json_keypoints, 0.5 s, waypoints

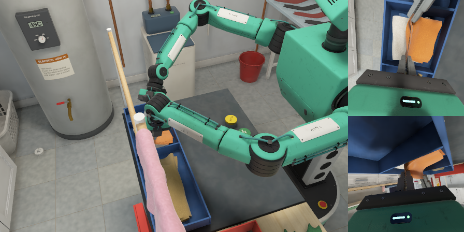R 739 -155 73, 46 66 -60, -82 57 -1, 3. L 740 -44 82, 13 -23 -96, -99 0 -13, 4. Base. Camera 828 675 923, -17 -68 -71, -96 29 -5
{"right": {"points": [684.3, -234.5, 144.3, 748.8, -161.8, 72.9, 729.7, -148.7, 72.7]}, "left": {"points": [724.2, -15.7, 197.1, 727.8, -43.9, 79.9, 751.6, -43.9, 83.1]}, "base": [0.0, 0.0, 0.000]}

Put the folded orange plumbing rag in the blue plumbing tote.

{"right": {"points": [693.6, -232.0, 137.8, 761.1, -162.1, 66.4, 741.7, -147.7, 66.2]}, "left": {"points": [730.6, -16.2, 189.9, 739.1, -43.9, 72.8, 763.0, -43.9, 77.0]}, "base": [0.0, -0.1, 0.000]}
